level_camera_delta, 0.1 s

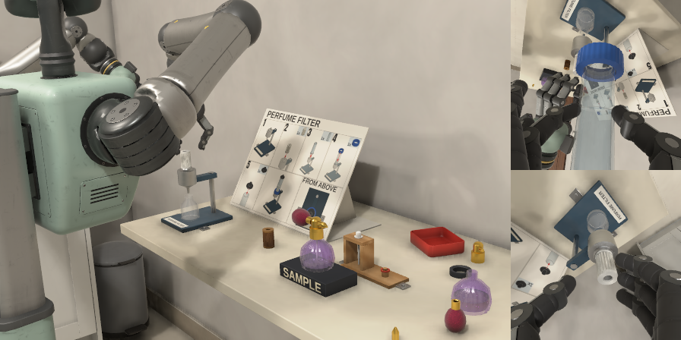R -192 401 1775, -3 94 35, -100 -4 3, 46, tips 0 -32 145, 23 30 147, 0 32 147, -23 30 147. L -298 319 1881, 68 67 -30, 41 0 91, 33, tips 0 26 144, 23 -80 145, 0 -24 146, -23 -78 145. Base. Camera 625, -1 26 97, 100 5 0

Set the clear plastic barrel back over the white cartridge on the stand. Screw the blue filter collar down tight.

R537515458500518499499t500500500i500501500m500498500r500501500 L534499467500500500485t500479492i500500500m500530487r500500500 B500500500
